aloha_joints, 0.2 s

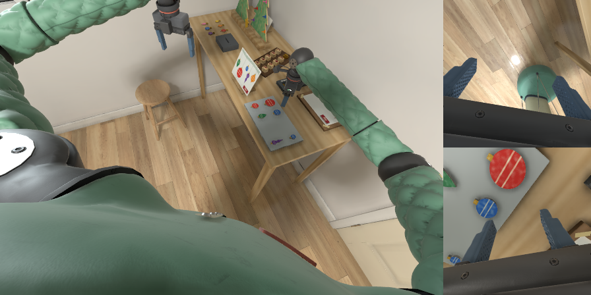R joints 53 20 -61 84 53 -98 -38, 837 -16 68, 0 0 -100, 100 0 0, 64. L joints 65 70 -61 115 84 -98 43, 676 433 308, 0 0 -100, 0 -100 0, 110. Torso joints 799. Base. Head 22 60. Camera 126 30 720, 46 19 -87, 38 -93 0
[1.143, 1.214, -1.070, 2.006, 1.472, -1.715, 0.747, 1.00, 0.928, 0.340, -1.062, 1.458, 0.928, -1.714, -0.665, 0.58, 0.799, 0.000, 0.000, 0.000, 0.386, 1.046]

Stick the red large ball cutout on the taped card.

[1.143, 1.214, -1.070, 2.007, 1.472, -1.715, 0.747, 1.00, 0.963, 0.314, -1.119, 1.429, 0.961, -1.684, -0.941, 0.58, 0.799, 0.000, 0.000, 0.000, 0.384, 1.045]
